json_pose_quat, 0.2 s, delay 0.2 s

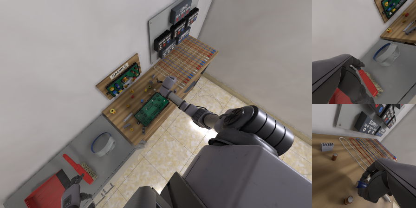R 446 -496 851, -1 -1 -100, 35 -94 0, 5, tips 15 32 124, 22 60 125, 5 44 65, -12 41 57, -27 38 53. L 345 373 975, 6 7 -100, -98 17 -4, 96, tips 15 12 123, 26 -105 124, 5 -106 125, -16 -106 122, -40 -102 103. Base. Camera 197 -42 1666, 24 -27 -93, -75 -66 0
{"right": {"position": [0.446, -0.496, 0.851], "rotation": [0.002, 0.984, 0.178, -0.003], "gripper": 0.005, "thumb": [0.015, 0.032, 0.124], "index": [0.022, 0.060, 0.125], "middle": [0.005, 0.044, 0.065], "ring": [-0.012, 0.041, 0.057], "little": [-0.027, 0.038, 0.053]}, "left": {"position": [0.345, 0.373, 0.975], "rotation": [0.044, -0.645, 0.763, 0.008], "gripper": 0.096, "thumb": [0.015, 0.012, 0.123], "index": [0.026, -0.105, 0.124], "middle": [0.005, -0.106, 0.125], "ring": [-0.016, -0.106, 0.122], "little": [-0.040, -0.102, 0.103]}, "base": [0.000, 0.000, 0.000]}

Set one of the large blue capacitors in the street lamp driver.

{"right": {"position": [0.472, -0.504, 0.854], "rotation": [0.003, 0.869, 0.494, 0.003], "gripper": 0.000, "thumb": [0.018, 0.044, 0.120], "index": [0.021, 0.047, 0.121], "middle": [0.005, 0.045, 0.064], "ring": [-0.011, 0.041, 0.057], "little": [-0.027, 0.039, 0.052]}}
